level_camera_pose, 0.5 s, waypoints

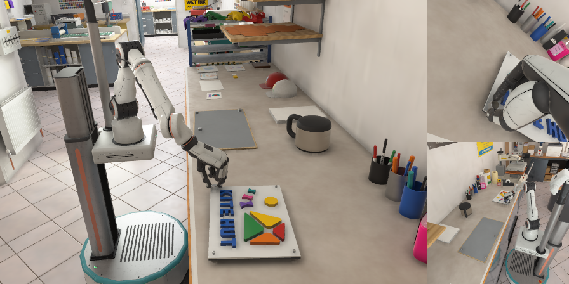R -22 713 1128, 1 100 0, 100 -1 -1, 8, tips 22 45 177, 22 87 179, 10 63 93, -15 60 83, -31 59 75. Base. Camera 764, -2 43 90, 100 4 0
R494678532501600500600499499008t500500500i500500500m500500500r500500500l500500500 B500500500

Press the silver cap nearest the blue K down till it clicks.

R487675532501600500600499499024t500489500i499513500m500497507r500497505l501498507
